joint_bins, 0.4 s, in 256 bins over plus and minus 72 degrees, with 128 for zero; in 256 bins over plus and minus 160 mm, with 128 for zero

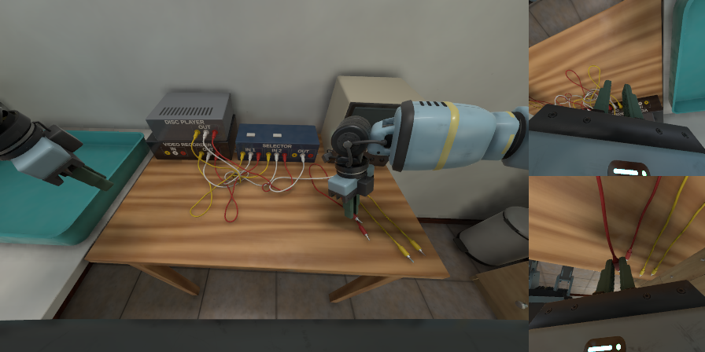R joints 129 37 -113 102 -74 93 25, 439 -231 69, -33 -23 -91, 59 -81 -1, 11. L joints 127 77 -81 124 98 -89 13, 431 336 204, 20 -14 -97, 57 82 0, 21. Torso joints 383. Base. Head 0 49. Camera 201 0 483, 66 0 -75, 0 -100 0

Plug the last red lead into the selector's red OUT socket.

133 116 127 124 109 130 68 1 128 128 128 128 128 128 128 49 127 128 128 128 128 128
